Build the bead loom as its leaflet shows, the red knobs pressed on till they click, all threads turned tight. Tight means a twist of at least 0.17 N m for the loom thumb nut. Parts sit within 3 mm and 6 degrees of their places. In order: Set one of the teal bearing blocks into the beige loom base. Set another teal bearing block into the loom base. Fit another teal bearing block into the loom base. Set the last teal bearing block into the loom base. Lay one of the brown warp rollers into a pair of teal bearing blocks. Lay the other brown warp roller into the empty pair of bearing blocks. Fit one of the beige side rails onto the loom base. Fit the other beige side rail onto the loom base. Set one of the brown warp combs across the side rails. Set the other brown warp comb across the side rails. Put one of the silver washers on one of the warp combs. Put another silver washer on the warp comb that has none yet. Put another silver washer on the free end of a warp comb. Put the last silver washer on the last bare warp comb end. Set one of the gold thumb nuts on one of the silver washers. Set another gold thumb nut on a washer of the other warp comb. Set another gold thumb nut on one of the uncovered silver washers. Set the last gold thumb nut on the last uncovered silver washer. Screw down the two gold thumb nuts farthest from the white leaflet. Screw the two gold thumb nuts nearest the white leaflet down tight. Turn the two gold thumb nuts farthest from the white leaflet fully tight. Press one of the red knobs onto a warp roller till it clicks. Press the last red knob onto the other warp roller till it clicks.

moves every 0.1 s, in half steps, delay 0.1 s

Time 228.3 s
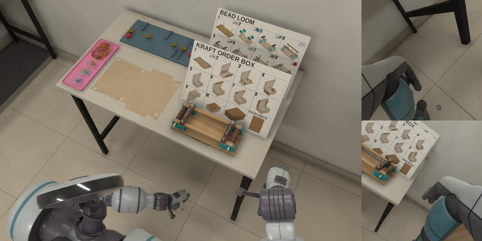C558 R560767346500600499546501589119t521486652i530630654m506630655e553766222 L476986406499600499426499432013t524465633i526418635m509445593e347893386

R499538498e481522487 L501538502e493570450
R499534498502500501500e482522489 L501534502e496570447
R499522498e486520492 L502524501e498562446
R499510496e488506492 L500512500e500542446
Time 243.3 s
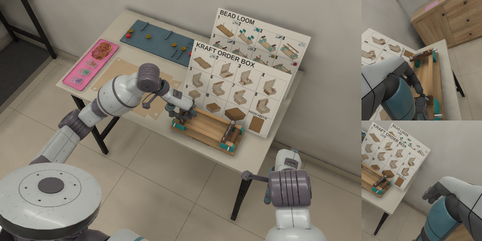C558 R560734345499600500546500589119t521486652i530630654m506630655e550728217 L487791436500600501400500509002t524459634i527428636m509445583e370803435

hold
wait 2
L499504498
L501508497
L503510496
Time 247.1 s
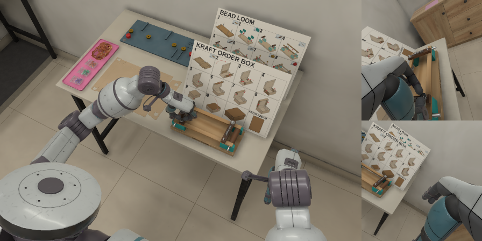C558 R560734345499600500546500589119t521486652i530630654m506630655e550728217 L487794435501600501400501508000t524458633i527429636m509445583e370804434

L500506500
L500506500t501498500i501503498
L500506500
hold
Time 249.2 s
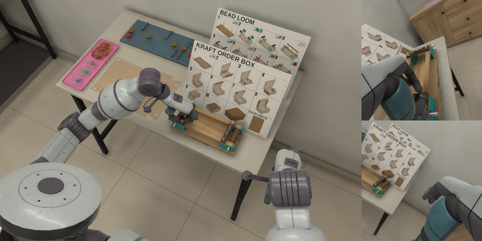C558 R560734345499600500546500589119t521486652i530630654m506630655e550728217 L487797435500600500400500508008t524463634i527424635m509445584e369806433

L500496500i500499500m500500506
L500484500
L497470504500498500500t500501500
L489454513500490500500m500500501
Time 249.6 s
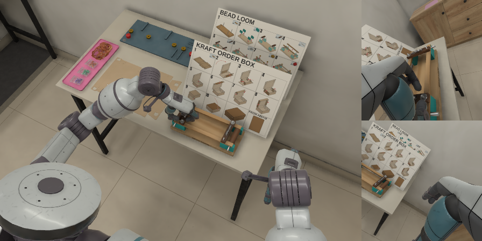C558 R560734345499600500546500589119t521486652i530630654m506630655e550728217 L487795435500600500400500508012t524465634i526418635m509446592e369805434

L474448527500478500500
L449456549500466500500
L427474568500458500500
L412488583500452500500
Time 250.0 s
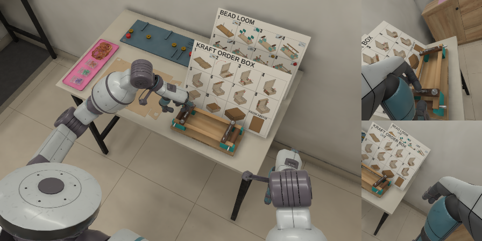C558 R560734345499600500546500589119t521486652i530630654m506630655e550728217 L482787441500600500400500495013t524465634i526419635m509446593e366801436

L408496587500450500500
L407500590500450500500
L408500592500450500500
L406498593501450502500
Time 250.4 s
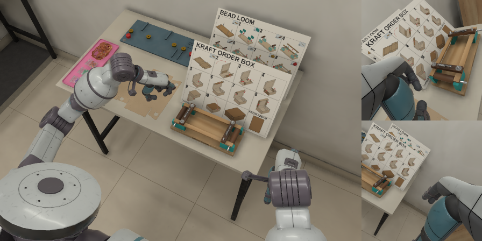C558 R560734345499600500546500589119t521486652i530630654m506630655e550728217 L463785458501600500408501461013t524465634i526419635m509446593e350800437

L406500593499450503500
L406500593499450503500
L408502592501450502500
L408502592501450502500
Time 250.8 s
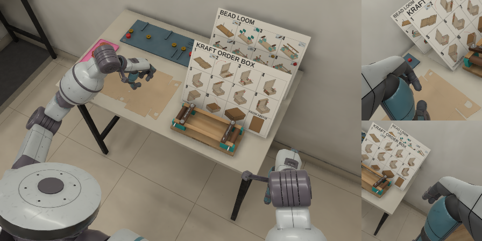C558 R560734345499600500546500589119t521486652i530630654m506630655e550728217 L441785479500600499431499428013t524465634i526419635m509446593e336799436

L405506591501448502500
L405508591501448502500
L408512592502450504500e460484496
L408512592502450504500
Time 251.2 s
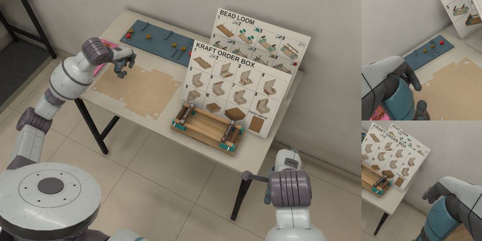C558 R560734345499600500546500589119t521486652i530630654m506630655e550728217 L422786498500600499461499408013t524465634i526419635m509446593e327797435

L408512592502450504500
L408512592503450501500
L411512588503452501500
L419512582501456502500
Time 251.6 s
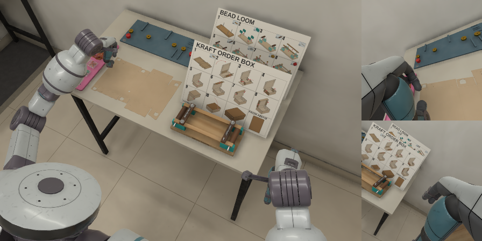C558 R560734345499600500546500589119t521486652i530630654m506630655e550728217 L405788514500600499491499400013t524466634i526419635m509446593e321794434

L431510570501462502500e497482506
L450506551502472504500
L468504530504482503500
L487502514
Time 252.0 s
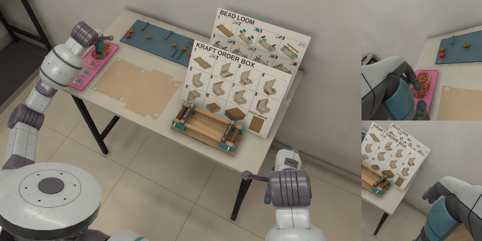C558 R560734345499600500546500589119t521486652i530630654m506630655e550728217 L390790529499600499519499402013t524466634i526419635m509446593e320791435

hold
hold
hold
Le498492501
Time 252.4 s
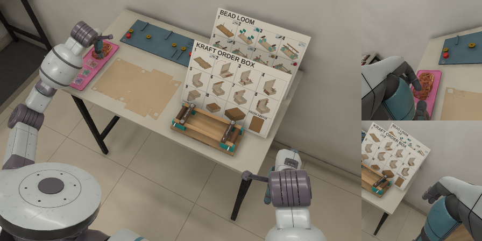C558 R560734345499600500546500589119t521486652i530630654m506630655e550728217 L389790530499600500521500402013t524466634i526419635m509446593e320791435

L502500499e483474502
Le468454503
Le459442504
Le463446504
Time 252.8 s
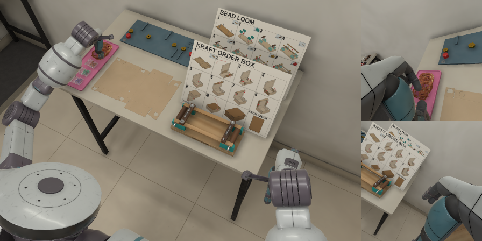C558 R560734345499600500546500589119t521486652i530630654m506630655e550728217 L389790530499600500521501402013t524466634i526419635m509446593e317786436

Le467448502
L500500500499500498500e471448502
Le473446501
Le475446500
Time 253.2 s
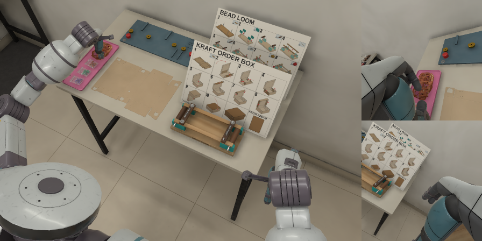C558 R560734345499600500546500589119t521486652i530630654m506630655e550728217 L389790530499600500521501402013t524466634i526419635m509446593e310775436

L500498500e479448500
Le481450499
Le483448498
Le486448499
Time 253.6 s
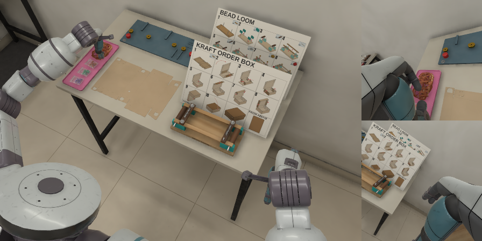C558 R560734345499600500546500589119t521486652i530630654m506630655e550728217 L389790530499600500521500402013t524466634i526419635m509446593e306765436

Le487450498
Le486452496
Le492452498
Le491452496
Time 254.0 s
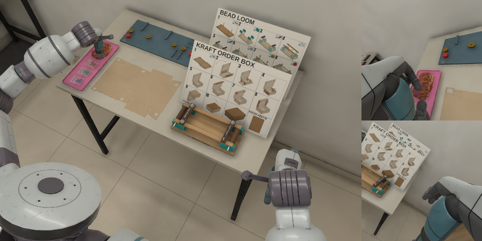C558 R560734345499600500546500589119t521486652i530630654m506630655e550728217 L389790530499600500521500402013t524466634i526419635m509446593e303754435

hold
hold
hold
hold
hold
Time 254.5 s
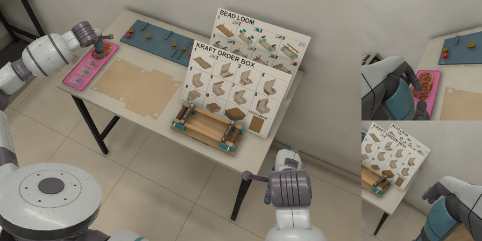C558 R560734345499600500546500589119t521486652i530630654m506630655e550728217 L389790530499600500521500402013t524466634i526419635m509446593e302748435

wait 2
R497500504501500502500
R492502506503500505500e499496498
R488502511506498506500e496496493
R481502515507498510500e495492496
R476504519509498513500e497496499
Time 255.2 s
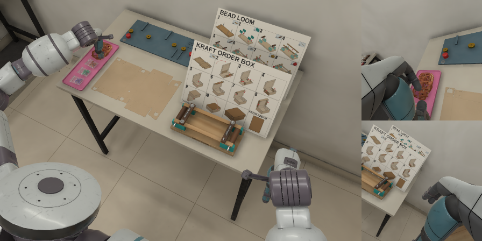C558 R559734346497600502546500589119t521486652i530630654m506630655e549727217 L389790530499600500521500402013t524466634i526419635m509446593e302748435

R472504524511500517500e495494496
R467502527513500520500e497500495
R461500530515500524500e495494496
R459498533519500528500e494496492
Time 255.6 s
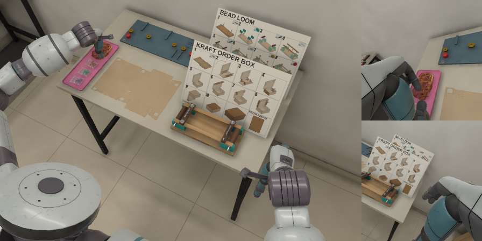C558 R552735351485599509545498589119t521486652i530630654m506630655e549726216 L389790530499600500521500402013t524466634i526419635m509446593e302748435

R455494535520502533500e493494490
R452490534521504536500e491492491
R452486537522504541500e491492487
R454480538523506544500e491494487
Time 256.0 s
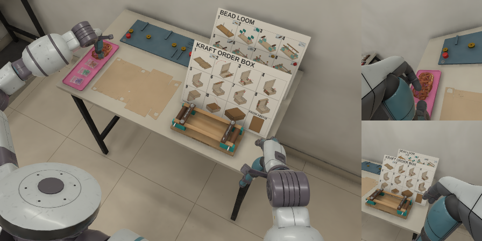C558 R543734357468593520546497589119t521486652i530630654m506630655e548725215 L389790530499600500521500402013t524466634i526419635m509446593e302748435

R459474538525510548500e489492488
R462468536524514550500e488492486
R470460534525516555500e487490484
R479456534525518559500e486488482
